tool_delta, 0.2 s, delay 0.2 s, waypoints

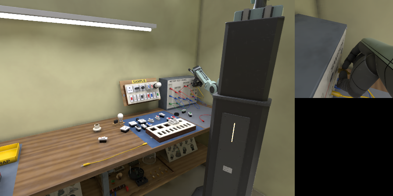R 520 342 1715, -22 89 39, 87 0 49, 0, tips 23 42 129, 24 67 132, 8 54 76, -14 52 68. Base. Camera 551, 0 26 96, 100 0 0

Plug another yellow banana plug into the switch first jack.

R510496506500500500501t504525484i506477483m500499501r500500500 B500500501
